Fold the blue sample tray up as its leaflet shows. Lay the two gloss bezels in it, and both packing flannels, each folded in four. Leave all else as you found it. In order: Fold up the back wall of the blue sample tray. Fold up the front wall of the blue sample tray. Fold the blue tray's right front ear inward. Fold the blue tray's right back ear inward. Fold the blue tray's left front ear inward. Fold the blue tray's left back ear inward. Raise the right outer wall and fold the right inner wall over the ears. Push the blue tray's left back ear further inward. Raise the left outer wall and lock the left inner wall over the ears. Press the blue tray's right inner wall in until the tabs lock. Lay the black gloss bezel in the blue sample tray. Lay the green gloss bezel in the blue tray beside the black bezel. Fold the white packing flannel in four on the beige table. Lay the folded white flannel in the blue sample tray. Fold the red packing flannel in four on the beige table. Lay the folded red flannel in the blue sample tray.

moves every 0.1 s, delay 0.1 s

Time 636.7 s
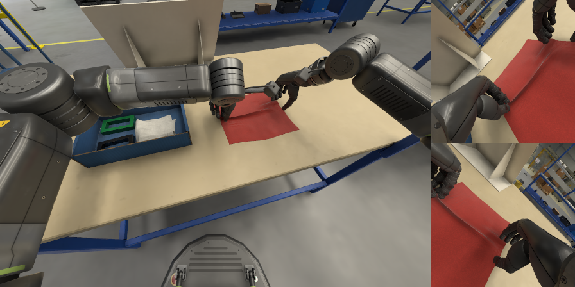C555 R557587355499600502456498590042t515518624i521575626m504575625r487576622l473578610e617555273 L508591341500600502501502400000t514463625i521449626m504449626r488453622l472451610e430541297 E500539

R499505500
R499505500
R499504500
R499503500
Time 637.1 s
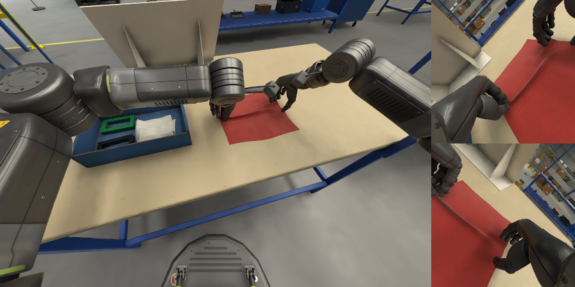C555 R556589355499600502456498590044t515517624i521576626m504576625r487577622l473578610e617556273 L508591341500600502501502400000t514463625i521449626m504449626r488453622l472451610e430541297 E500539

hold
hold
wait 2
R499500500
R499502500
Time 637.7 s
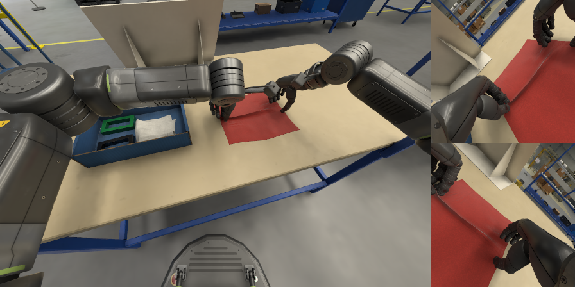C555 R556590355499600502456498590044t515517624i521576626m504576625r487577622l473578610e616557273 L508591341500600502501502400000t514463625i521449626m504449626r488453622l472451610e430541297 E500539

R499503499
R499502499
R499502499
R499503500
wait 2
